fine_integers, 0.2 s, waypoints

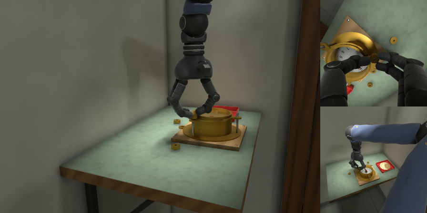R 663 59 82, 0 0 -100, 10 100 0, 14, tips 0 -19 158, 15 19 161, -15 16 161. Base. Camera 41 374 279, 92 -31 -23, -33 -94 -3
66305,5936,8223,1497,31332,39,1364,0,-1868,15809,1517,1902,16093,-1517,1589,16099,0,0,0

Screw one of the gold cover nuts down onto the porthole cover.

66098,5893,8217,8244,30272,35,49,0,-783,15181,1517,780,15480,-1517,667,15503,-3,-2,0
